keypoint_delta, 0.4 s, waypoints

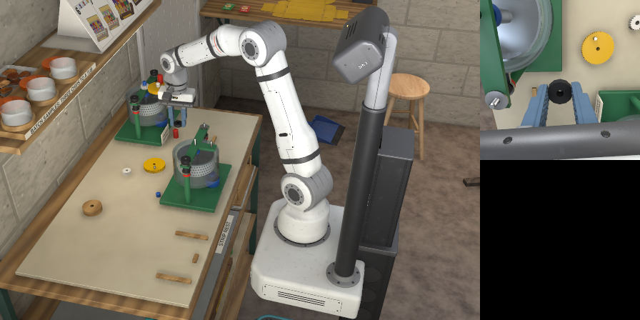R -190 967 1498, -1 100 1, -99 -1 14, 27. Base. Camera 1166, 1 60 80, 100 -1 0

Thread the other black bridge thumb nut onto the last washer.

R578452497494499521508500478 B500500500
